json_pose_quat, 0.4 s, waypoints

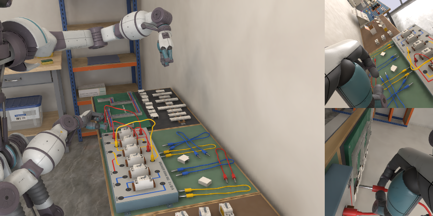R 330 306 113, 81 49 -33, -45 87 19, 0, tips 23 43 132, 27 70 135, 9 55 79. L 599 450 377, 2 -4 -100, -47 88 -4, 8, tips 24 -38 133, 26 -79 135, 9 -54 93. Base. Camera 1005 -1167 843, -24 89 -38, 97 24 -4
{"right": {"position": [0.330, 0.306, 0.113], "rotation": [0.537, -0.137, 0.805, 0.212], "gripper": 0.000, "thumb": [0.023, 0.043, 0.132], "index": [0.027, 0.070, 0.135], "middle": [0.009, 0.055, 0.079]}, "left": {"position": [0.599, 0.450, 0.377], "rotation": [0.003, -0.244, 0.970, -0.019], "gripper": 0.008, "thumb": [0.024, -0.038, 0.133], "index": [0.026, -0.079, 0.135], "middle": [0.009, -0.054, 0.093]}, "base": [0.000, 0.000, 0.000]}

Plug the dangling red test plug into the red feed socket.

{"right": {"position": [0.329, 0.306, 0.106], "thumb": [0.028, 0.063, 0.122], "index": [0.031, 0.050, 0.123], "middle": [0.009, 0.056, 0.078]}, "left": {"gripper": 0.009, "index": [0.026, -0.078, 0.135]}}
